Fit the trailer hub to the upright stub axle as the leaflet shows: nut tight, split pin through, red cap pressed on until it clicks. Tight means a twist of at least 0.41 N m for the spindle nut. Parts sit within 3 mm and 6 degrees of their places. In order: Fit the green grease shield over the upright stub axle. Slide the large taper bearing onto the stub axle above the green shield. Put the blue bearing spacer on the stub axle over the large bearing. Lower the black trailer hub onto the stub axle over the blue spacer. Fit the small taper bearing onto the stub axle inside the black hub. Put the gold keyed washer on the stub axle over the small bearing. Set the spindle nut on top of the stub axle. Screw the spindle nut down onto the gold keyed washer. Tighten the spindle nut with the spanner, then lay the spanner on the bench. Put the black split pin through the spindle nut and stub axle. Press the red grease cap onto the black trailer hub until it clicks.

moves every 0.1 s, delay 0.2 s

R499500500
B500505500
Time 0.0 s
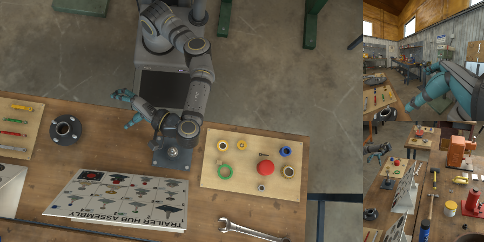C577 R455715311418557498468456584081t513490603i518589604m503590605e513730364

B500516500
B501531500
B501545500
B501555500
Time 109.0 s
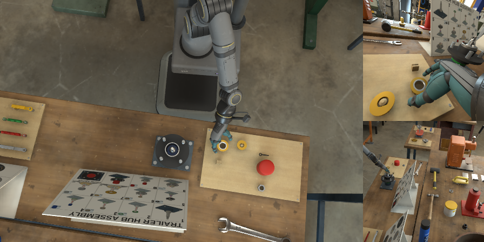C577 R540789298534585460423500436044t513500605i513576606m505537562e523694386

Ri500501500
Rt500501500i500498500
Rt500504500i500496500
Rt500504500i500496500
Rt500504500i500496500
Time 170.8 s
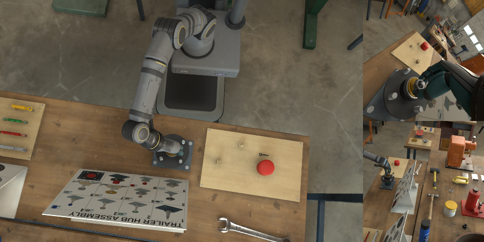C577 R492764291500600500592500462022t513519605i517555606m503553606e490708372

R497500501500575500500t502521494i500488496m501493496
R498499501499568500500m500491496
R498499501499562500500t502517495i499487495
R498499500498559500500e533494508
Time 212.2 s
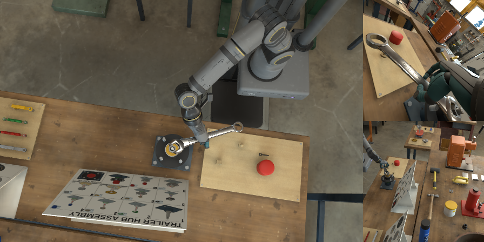C577 R518768301507600499534496406009t515525590i515555591m505538552e561697371

R495499494500504500500
R498499492499507500500
R500499489499512500500
R502499486500516500500
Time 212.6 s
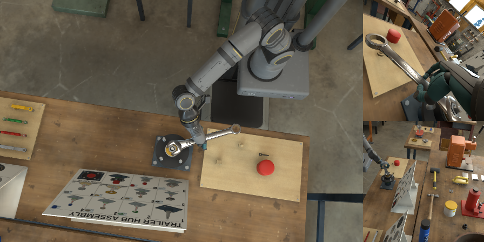C577 R516768300507600498532496405009t515525591i515555591m505538552e559698370

R502500484500517500500
R502500484500517500500
R501500486500515500500
R500499488500513500500
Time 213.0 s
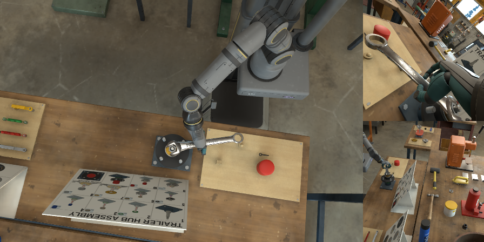C577 R517769296507600497517496401009t515525591i515555591m505538552e562697370

R499499490500510500500
R499499491500508500500
hold
hold
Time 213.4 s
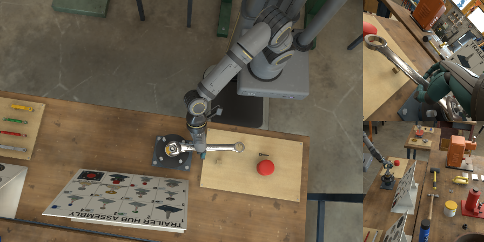C577 R518769292506600496503496400009t515524591i515555591m505538552e564696370

hold
hold
R499499501500498499500
R499499503500495499500
R499499503500495500500
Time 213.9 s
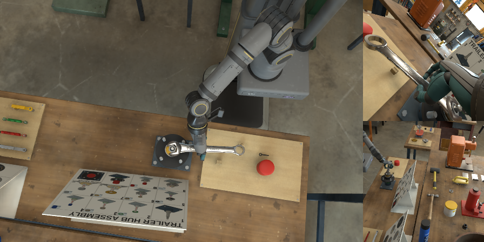C577 R518769291506600496500496400009t515524591i515555591m505538552e564696370

R500499503
R503499502
R506499502
hold
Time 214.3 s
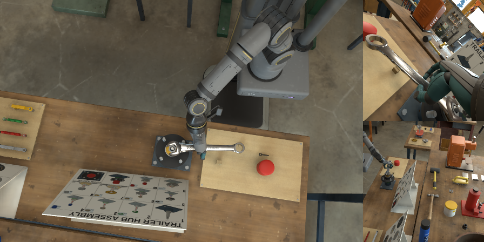C577 R517769292506600496504496400009t515525591i515555591m505538552e564696370

R504499501
hold
R501499500500499499500t499516492
hold
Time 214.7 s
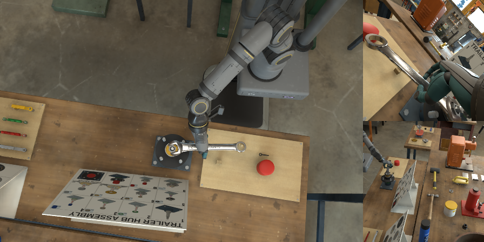C577 R519769293506600496504496400009t515525591i515555592m505538552e565695370

hold
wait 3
R504499501
R509499503
R515499504
